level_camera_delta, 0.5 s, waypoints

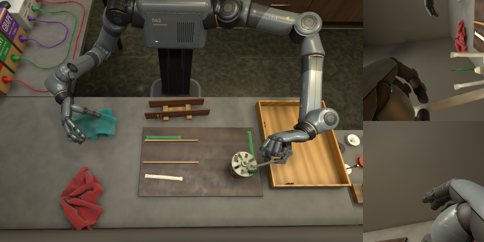R -334 757 321, 80 47 -37, -24 -32 -92, 96, tips 17 -13 122, 29 106 123, 6 107 125, -18 107 121. L 311 701 170, -35 42 -84, 92 32 -23, 1, tips 17 -33 108, 25 -56 109, 6 -44 69, -13 -42 61. Base. Camera 945, 2 91 41, 100 -2 0

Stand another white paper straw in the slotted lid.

R499500500 L489539505500500499499t500497498i500504498m500500500r500500500 B500500500
